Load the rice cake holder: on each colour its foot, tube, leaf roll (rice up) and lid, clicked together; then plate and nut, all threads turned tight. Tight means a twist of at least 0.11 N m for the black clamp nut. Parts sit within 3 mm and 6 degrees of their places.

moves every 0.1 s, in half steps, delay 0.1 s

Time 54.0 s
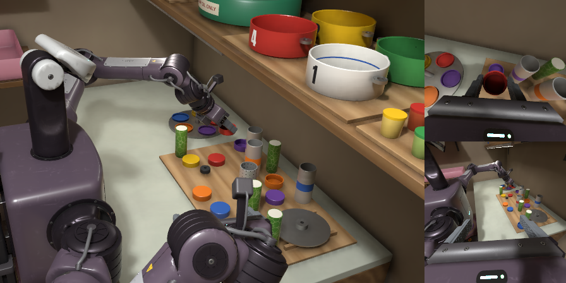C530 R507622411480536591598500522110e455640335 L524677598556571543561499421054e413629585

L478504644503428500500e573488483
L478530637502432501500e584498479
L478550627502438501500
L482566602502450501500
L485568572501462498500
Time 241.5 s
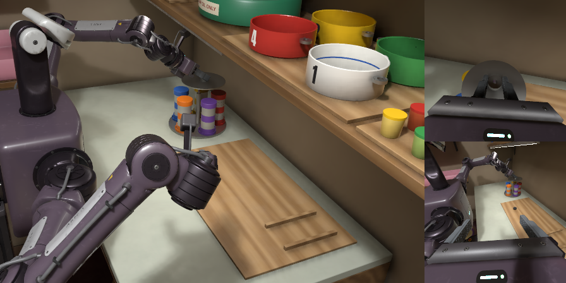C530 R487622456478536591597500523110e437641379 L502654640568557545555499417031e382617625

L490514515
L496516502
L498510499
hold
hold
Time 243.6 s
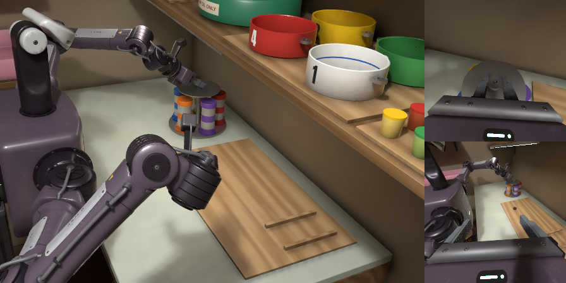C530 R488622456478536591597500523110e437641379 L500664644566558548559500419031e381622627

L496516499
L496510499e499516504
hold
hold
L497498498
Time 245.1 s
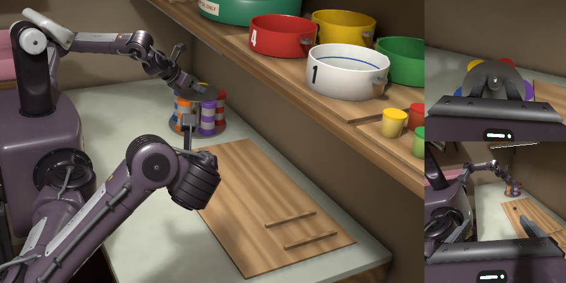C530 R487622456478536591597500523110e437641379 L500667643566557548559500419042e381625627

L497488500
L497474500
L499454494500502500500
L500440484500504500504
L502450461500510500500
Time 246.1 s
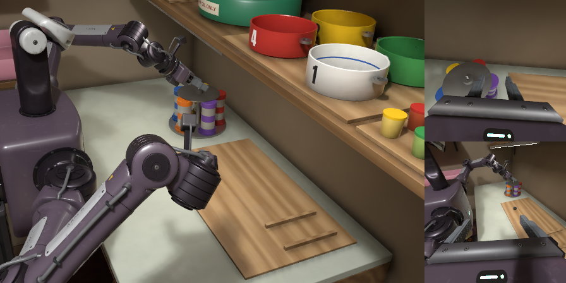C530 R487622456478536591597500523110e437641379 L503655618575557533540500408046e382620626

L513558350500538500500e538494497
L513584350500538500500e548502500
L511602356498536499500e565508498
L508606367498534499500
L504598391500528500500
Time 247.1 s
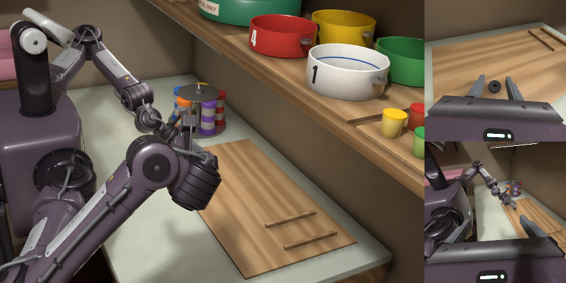C530 R488622456478536591597500523110e437641379 L508692562582557495493500400046e408624624

hold
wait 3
L498500503
L499500504
hold
hold
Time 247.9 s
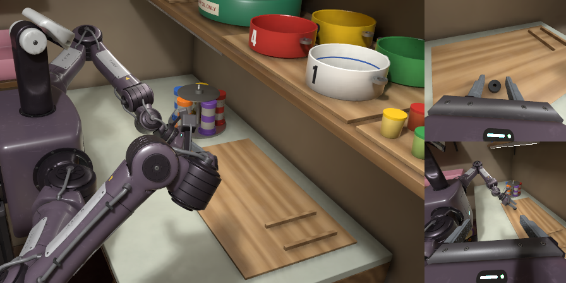C530 R487622456478536591597500523110e437641379 L508692562582557494493500400046e408624624

L497498500
L497500500
L497512500e504500498
L497524500500500500493
L497522500
L497518500
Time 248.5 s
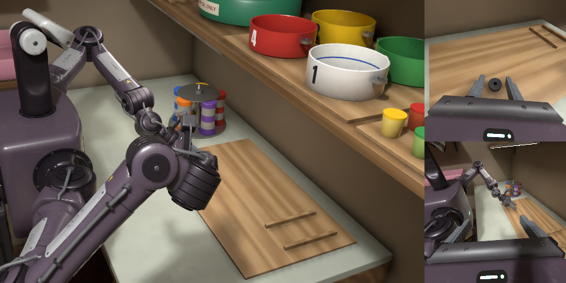C530 R488622456478536591597500523110e437641379 L508695562582557494493500400046e409625624

hold
hold
hold
L497500500500500500481
hold
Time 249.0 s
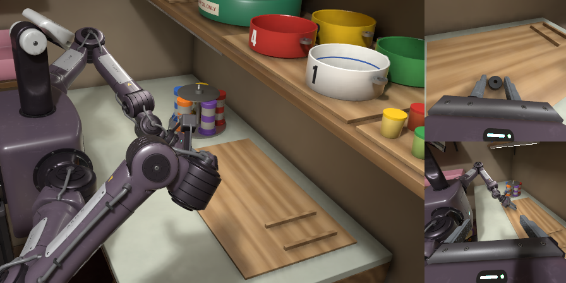C530 R487622456478536591597500523110e437641379 L508697562582557495493500400032e410626624

hold
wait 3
L498494506
L496482515500498500500
L496452535500492500500
L494424559500486500500
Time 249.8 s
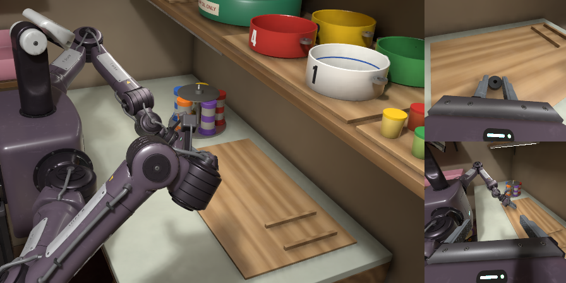C530 R488622456478536591597500523110e437641379 L508695564582558496495500400030e408626624

L493406591500478500500e434472507
L490396617500470500500e428474505
L489392634500466500500e429482503
L487396643500464500500e442488500
L487406647501464498500e456492498
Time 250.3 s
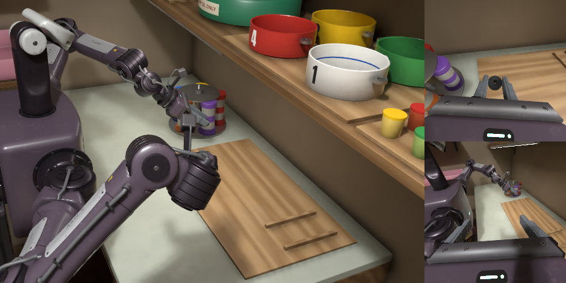C530 R487622456478536591597500523110e437641379 L505668593580558515519500402030e390620626

L487422647501464498500
L486450644500464500500
L487476637502466501500
L486492619502470501500
L488498597500476500500e498500499
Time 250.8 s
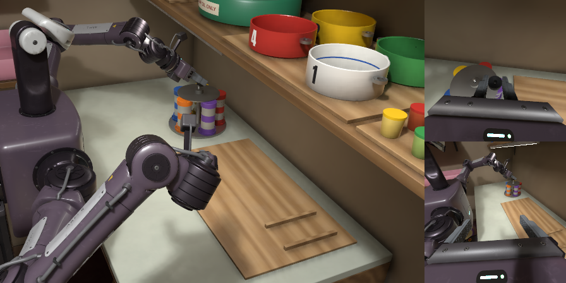C530 R487622456478536591597500523110e437641379 L502654631571558540549500413030e382621626

L492504565501484498500
L494508536503490500500
L495516516
L496516505500498500500
L498510499
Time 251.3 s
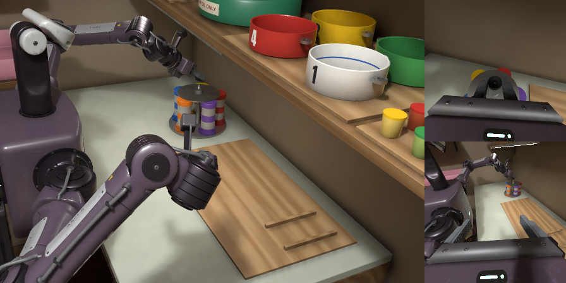C530 R487622456478536591597500523110e437641379 L500656644566558548559500419030e382622626

hold
L498500499
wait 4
L497498498
hold
L498498499
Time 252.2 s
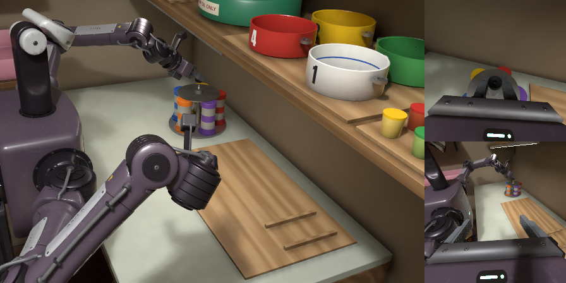C530 R487622456478536591597500523110e437641379 L500657644566558548559500419030e382622626

hold
hold
L497504500
L497510500
L497512500
L497512500
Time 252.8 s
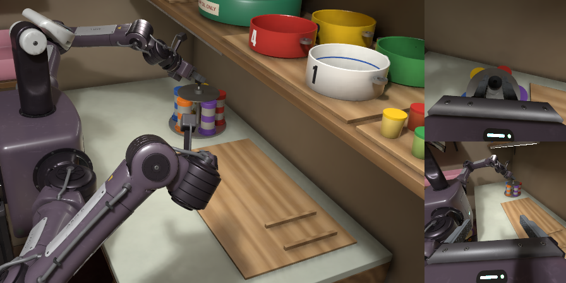C530 R487622456478536591597500523110e437641379 L500659644566558548559500419030e382623627

L497514500
L497516500
L498512499
L500506500
hold
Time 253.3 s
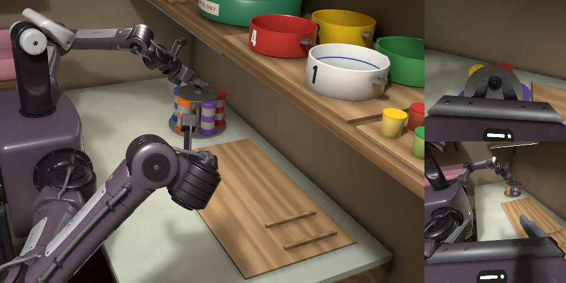C530 R487622456478536591597500523110e437641379 L500662644566557548559500419030e381624627

hold
hold
L497500500500500500508
hold
L497500500500500500511
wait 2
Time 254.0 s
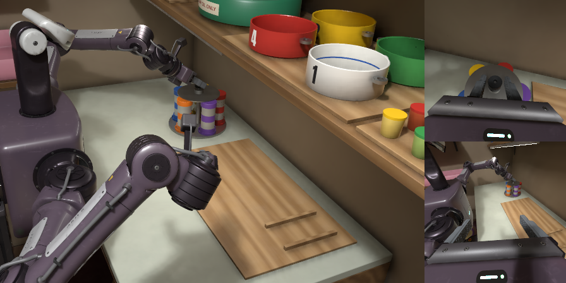C530 R487622456478536591597500523110e437641379 L500663644566558548559500419041e381624627

hold
L498498499500496500500
L498500499499488502500
L499502502493470505500
L498502503490446510500e603434469
L497500500486430512500e633416444
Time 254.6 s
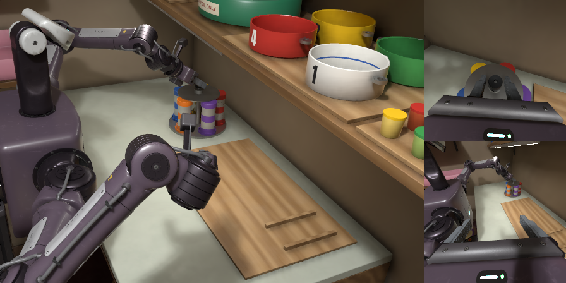C530 R487622456479536591597500523110e437641379 L500663644559560554568499426041e387621626

L496500499484424510500e635414418
L493496499487436507500e610434418
L493492499495458503500e568460439
L492496501497480500487e534480466
hold
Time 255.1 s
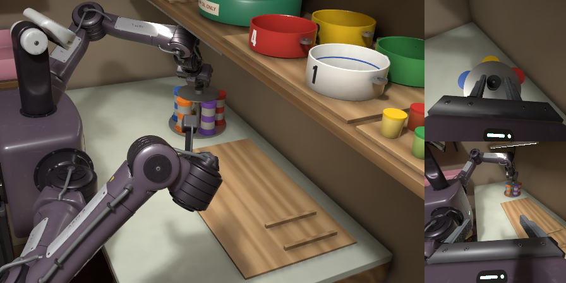C530 R488622455478536591597500523110e437641379 L500663644518570569597500474041e416602609

hold
L499500502500500500500
hold
hold
hold
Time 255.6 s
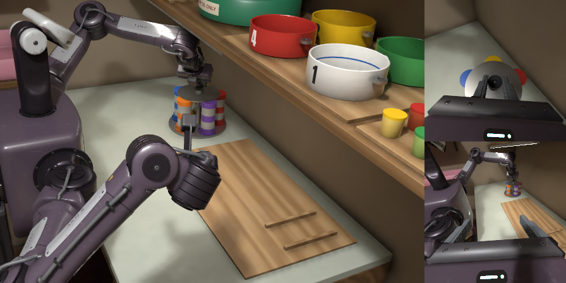C530 R488622456478536591597500523110e437641379 L499663644516571569597500478031e417601608

hold
L500500500500530500500
L500500500500558500500
L501500498498568499500
L501500498500568500500e399556561
L502500497500570500500e406580558
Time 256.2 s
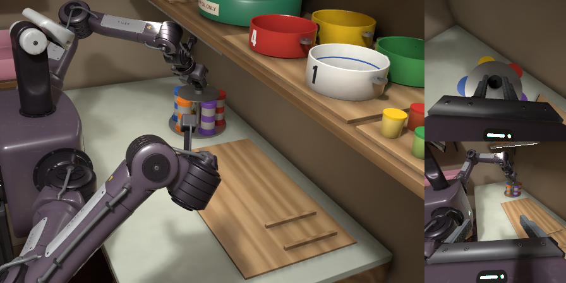C530 R487622456478536591597500523110e437641379 L500663644538571559584500446031e401604616

L500500497500570500500
L500500497500568500500
L501500496500568500500e452554519
L501500496500568500500
L500500497500568500500
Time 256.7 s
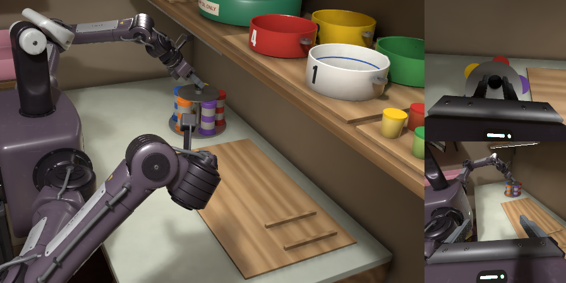C530 R487622456478536591597500523110e437641379 L500663643567571524533500406031e380623627

L498500496500568500500
L498500496500568500500
L498500496502568501500
L498502496502568501500
L497502498502566501500
